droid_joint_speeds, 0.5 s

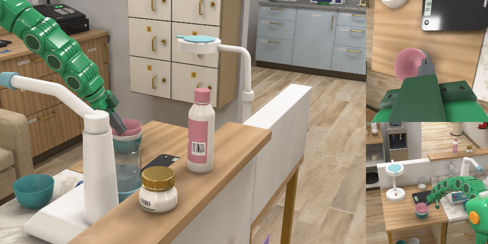R joints -16 10 6 24 9 9 -16, 755 201 105, 43 31 -85, 30 -93 -19, 2. Camera 1594 -903 663, -45 82 -36, 87 49 1

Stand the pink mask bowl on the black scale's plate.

[0.09, 0.01, -0.08, -0.11, 0.03, 0.13, 0.17, 1.00]
